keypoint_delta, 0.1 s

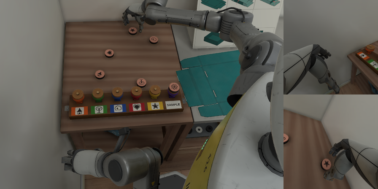R 24 907 931, 0 100 0, -78 0 63, 67, tips 12 9 134, 26 92 135, 7 92 136, -11 43 72. L -105 791 242, -3 94 35, 100 2 4, 104, tips 9 10 133, 25 -112 135, 6 -113 135, -11 -113 131. Base. Camera 1718, 6 86 51, 100 -7 0

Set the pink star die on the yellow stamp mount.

R499500500495501502503501498t500499500i500500500m500500500r500500500 L500500500 B500500500
